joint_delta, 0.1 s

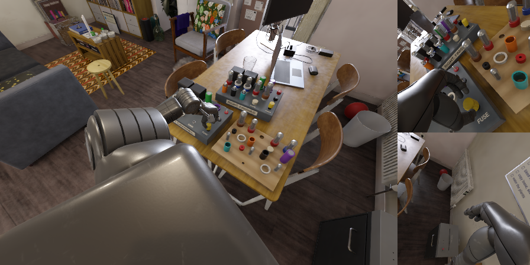R joints 114 38 -75 77 -102 94 -143, 553 -228 1336, 0 0 -100, 100 0 0, 96, tips 15 -12 123, 21 106 124, 4 106 125, -13 107 122, -28 104 102. L joints -25 38 23 119 37 -65 13, 324 439 861, -1 -1 -100, -98 -18 1, 32, tips 20 -24 124, 24 -71 125, 6 -70 125, -10 -41 59, -21 -40 53. Torso joints 369. Base. Head 58 54. Camera 31 62 1451, 31 49 -81, 85 -53 0

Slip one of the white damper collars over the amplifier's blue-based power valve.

R500500500499500500499500 L577493435505437450558518t496511500i500489500m500489500r500501505l500501505 B500500500
